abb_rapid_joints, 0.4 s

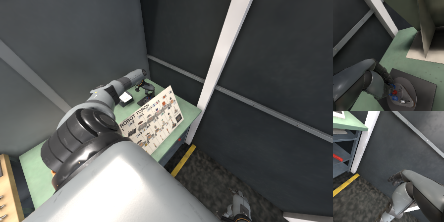R joints -47 17 -28 123 -22 -39 30, 293 -197 834, 1 1 -100, 100 0 1, 96, tips 17 -13 122, 29 106 123, 6 107 125, -18 107 121. L joints 26 60 -25 45 100 -54 -67, 544 596 887, -2 8 -100, -86 51 6, 0, tips 17 -38 123, 24 -56 124, 6 -53 125, -13 -41 60. Torso joints 796. Base. Head 40 52. Camera 108 49 1544, 48 40 -78, 64 -77 0
T_ROB_R: MoveAbsJ [-46.8,16.5,-27.6,122.6,-21.9,-39.3,29.7], vmax, fine, tool0;
T_ROB_R: g_MoveTo 96.0;
T_ROB_R: Set_thumb [16.8,-12.8,121.9];
T_ROB_R: Set_index [29.1,106.0,123.5];
T_ROB_R: Set_middle [5.6,107.0,124.6];
T_ROB_R: Set_ring [-18.0,106.8,121.1];
T_ROB_L: MoveAbsJ [26.3,60.0,-24.8,45.4,99.7,-54.2,-67.0], vmax, fine, tool0;
T_ROB_L: g_MoveTo 0.0;
T_ROB_L: Set_thumb [16.9,-38.1,123.1];
T_ROB_L: Set_index [24.3,-56.5,124.4];
T_ROB_L: Set_middle [5.6,-52.9,124.9];
T_ROB_L: Set_ring [-13.3,-41.1,60.3];
Set_torso [795.5];
Set_base [0.0,0.0,0.0];
Set_head [40.0,51.6];

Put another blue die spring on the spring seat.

T_ROB_R: Set_thumb [16.8,-12.7,121.9];
T_ROB_R: Set_index [29.1,105.9,123.5];
T_ROB_L: MoveAbsJ [27.2,59.2,-24.6,43.5,100.0,-54.5,-68.4], vmax, fine, tool0;
T_ROB_L: g_MoveTo 0.3;
T_ROB_L: Set_thumb [17.5,-42.5,121.7];
T_ROB_L: Set_index [24.4,-53.1,123.2];
T_ROB_L: Set_middle [5.6,-51.6,124.3];
T_ROB_L: Set_ring [-13.3,-41.1,60.2];
